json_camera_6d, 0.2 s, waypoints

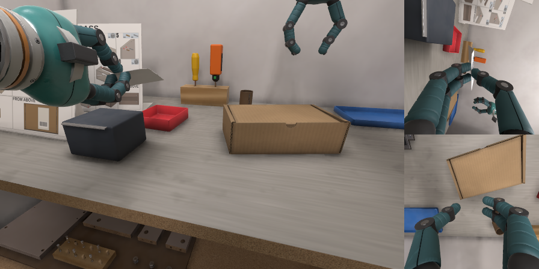R 243 -199 439, 0 94 35, -98 -7 19, 40, tips 0 -29 146, 12 28 147, -12 27 147. L -133 -95 297, 12 -20 97, -8 -98 -19, 0, tips 0 7 145, 12 -7 146, -12 -5 147. Base. Head -16 23. Camera 205, 0 -92 -40
{"right": {"position": [0.243, -0.199, 0.439], "rotation": [-0.206, 0.342, -0.917, -0.978, -0.071, 0.193], "gripper": 0.040, "thumb": [0.000, -0.029, 0.146], "index": [0.012, 0.028, 0.147], "middle": [-0.012, 0.027, 0.147]}, "left": {"position": [-0.133, -0.095, 0.297], "rotation": [-0.989, 0.054, 0.136, -0.080, -0.978, -0.193], "gripper": 0.000, "thumb": [0.000, 0.007, 0.145], "index": [0.012, -0.007, 0.146], "middle": [-0.012, -0.005, 0.147]}, "base": [0.000, 0.000, 0.000], "head": [-0.278, 0.409]}

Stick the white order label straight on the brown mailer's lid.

{"right": {"position": [0.232, -0.198, 0.440], "rotation": [-0.206, 0.344, -0.916, -0.979, -0.073, 0.193], "gripper": 0.040, "thumb": [0.000, -0.029, 0.146], "index": [0.012, 0.028, 0.147], "middle": [-0.012, 0.028, 0.147]}, "left": {"position": [-0.081, -0.096, 0.311], "rotation": [-0.993, 0.048, 0.108, -0.067, -0.982, -0.179], "gripper": 0.000, "thumb": [0.000, -0.001, 0.142], "index": [0.012, -0.002, 0.144], "middle": [-0.012, 0.002, 0.144]}, "base": [0.000, 0.000, 0.000], "head": [-0.279, 0.409]}
